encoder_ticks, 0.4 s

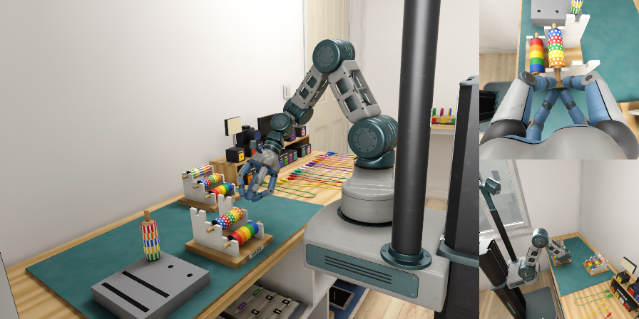R joints 76 -67 22 128 -46 22 59, 425 19 911, 10 66 -75, 70 -58 -42, 16, tips 0 -20 156, 21 0 157, 0 15 154, -16 0 154. Torso joints 577. Base. Camera -181 799 1294, 61 -75 -26, -78 -62 -7
2908,1288,2299,3510,1527,2294,2723,16,0,-20,156,21,0,157,0,15,154,-16,0,154,577,0,0,2048

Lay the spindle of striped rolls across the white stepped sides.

2860,1242,2050,3459,1583,2500,2787,25,0,-22,157,23,0,157,0,22,157,-22,0,157,577,0,0,2048
